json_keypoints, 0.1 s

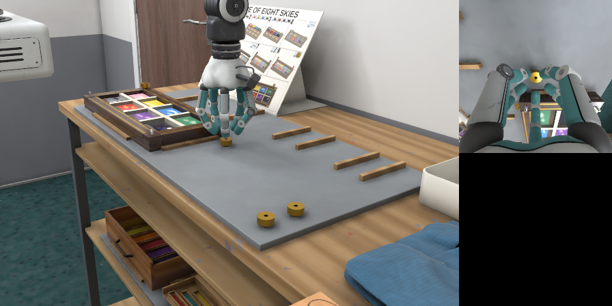R 522 -32 55, 0 0 -100, -58 82 0, 35, tips 0 -26 146, 24 -8 147, 15 20 146, -15 21 146, -24 -8 147. Base. Camera -13 -855 369, 51 78 -36, 83 -55 0
{"arm": {"points": [522.5, -32.0, 174.8, 537.8, -54.2, 54.8, 506.4, -9.6, 54.9], "thumb": [0.0, -25.5, 146.4], "index": [24.0, -8.2, 146.7], "middle": [14.7, 20.2, 146.2], "ring": [-14.8, 20.6, 146.5], "little": [-24.0, -7.9, 146.8]}, "base": [0.0, 0.0, 0.000]}

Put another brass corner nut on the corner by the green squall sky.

{"arm": {"points": [522.5, -31.4, 181.1, 539.3, -52.4, 61.0, 504.5, -10.5, 61.1], "thumb": [0.0, -24.8, 146.6], "index": [23.9, -8.0, 146.8], "middle": [14.7, 20.3, 146.1], "ring": [-14.7, 20.7, 146.6], "little": [-23.9, -7.7, 146.8]}}
